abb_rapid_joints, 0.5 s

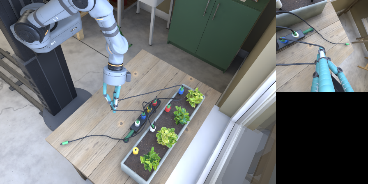R joints 38 -68 47 115 -70 39 60, 543 -59 114, 22 -43 -87, 20 -86 47, 25. Torso joints 838. Base. Camera 905 -417 973, -30 49 -82, 80 59 5
MoveAbsJ [38.4,-67.8,47.1,115.5,-70.3,39.4,60.3], vmax, fine, tool0;
g_MoveTo 24.5;
Set_torso [837.6];
Set_base [0.0,0.0,0.0];

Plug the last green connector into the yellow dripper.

MoveAbsJ [30.6,-62.6,43.7,113.0,-63.1,44.6,51.5], vmax, fine, tool0;
g_MoveTo 26.3;
